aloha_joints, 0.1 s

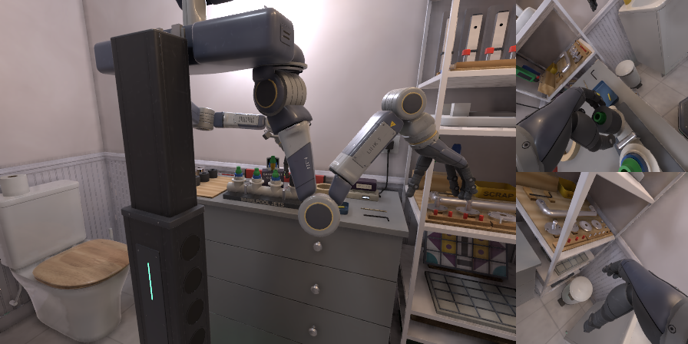R joints 103 29 -30 118 22 -105 1, 209 -565 188, 0 1 -100, 50 -87 -1, 96, tips 15 -12 123, 21 106 124, 4 106 125, -13 107 122, -28 104 102. L joints 9 75 -90 75 94 -53 -33, 445 -123 120, 0 0 -100, 5 100 0, 58, tips 15 -10 124, 24 -83 125, 6 -83 125, -10 -42 63, -22 -40 58. Torso joints 681. Base. Camera -524 -485 388, 85 47 -24, 48 -88 -1
[0.151, 1.311, -1.576, 1.313, 1.646, -0.930, -0.570, 0.60, 0.015, -0.010, 0.124, 0.024, -0.083, 0.125, 0.006, -0.083, 0.125, -0.010, -0.042, 0.063, -0.022, -0.040, 0.058, 1.802, 0.500, -0.520, 2.067, 0.383, -1.832, 0.019, 1.00, 0.015, -0.012, 0.123, 0.021, 0.106, 0.124, 0.004, 0.106, 0.125, -0.013, 0.107, 0.122, -0.028, 0.104, 0.102, 0.681, 0.000, 0.000, 0.000]

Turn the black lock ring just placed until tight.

[0.186, 1.333, -1.643, 1.461, 1.343, -0.831, -0.011, 0.61, 0.016, -0.011, 0.124, 0.024, -0.083, 0.125, 0.006, -0.083, 0.125, -0.010, -0.041, 0.064, -0.022, -0.040, 0.058, 1.802, 0.500, -0.520, 2.068, 0.382, -1.832, 0.020, 1.00, 0.015, -0.012, 0.123, 0.021, 0.106, 0.124, 0.004, 0.106, 0.125, -0.013, 0.107, 0.122, -0.028, 0.104, 0.102, 0.681, 0.000, 0.000, 0.000]
